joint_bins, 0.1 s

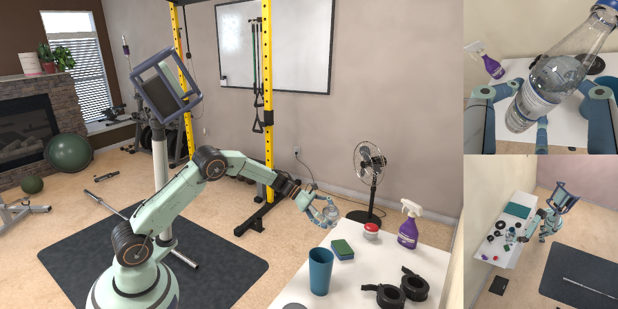R joints -59 44 78 -87 57 -116, 514 505 215, 89 -5 -45, -32 -77 -55, 77, tips 0 -37 146, 42 28 148, -44 28 148. Torso joints 279. Camera 709 -496 899, -49 79 -38, 86 51 -7

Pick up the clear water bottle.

129 124 139 122 120 150 112 128 128 128 128 128 128 128 128 128 128
